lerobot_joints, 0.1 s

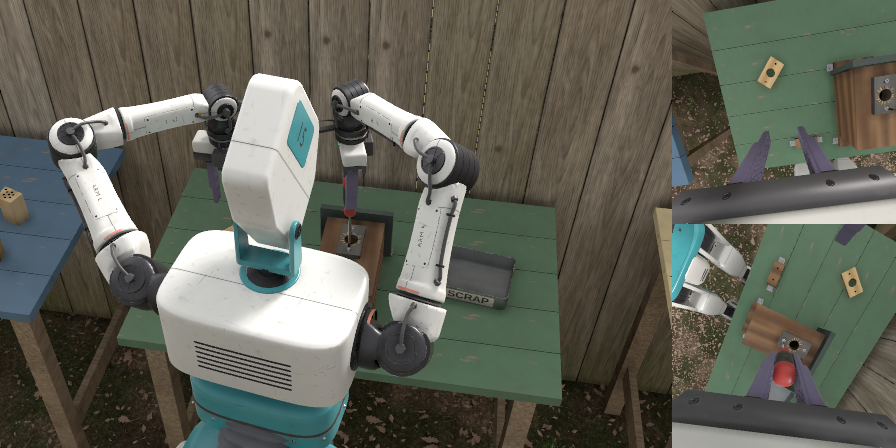R joints 132 4 -123 74 -41 81 118, 481 -20 302, 0 -1 -100, 91 41 0, 29. L joints 125 48 -114 101 -67 89 56, 450 249 257, 0 0 -100, 13 -99 0, 50. Torso joints 331. Base. Camera -804 -384 1489, 69 21 -69, 30 -95 0
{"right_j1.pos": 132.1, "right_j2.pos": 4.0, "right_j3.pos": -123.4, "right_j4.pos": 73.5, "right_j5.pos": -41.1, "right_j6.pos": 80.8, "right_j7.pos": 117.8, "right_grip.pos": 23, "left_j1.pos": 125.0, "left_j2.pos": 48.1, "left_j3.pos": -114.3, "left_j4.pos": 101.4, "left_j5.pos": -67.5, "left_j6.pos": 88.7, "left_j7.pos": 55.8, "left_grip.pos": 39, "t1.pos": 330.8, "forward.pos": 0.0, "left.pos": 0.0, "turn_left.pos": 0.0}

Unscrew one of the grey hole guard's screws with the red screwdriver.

{"right_j1.pos": 131.0, "right_j2.pos": 4.6, "right_j3.pos": -122.7, "right_j4.pos": 74.6, "right_j5.pos": -42.7, "right_j6.pos": 79.9, "right_j7.pos": 114.1, "right_grip.pos": 0, "left_j1.pos": 125.0, "left_j2.pos": 48.0, "left_j3.pos": -114.3, "left_j4.pos": 101.3, "left_j5.pos": -67.5, "left_j6.pos": 88.7, "left_j7.pos": 55.8, "left_grip.pos": 39, "t1.pos": 330.8, "forward.pos": 0.0, "left.pos": 0.0, "turn_left.pos": 0.0}
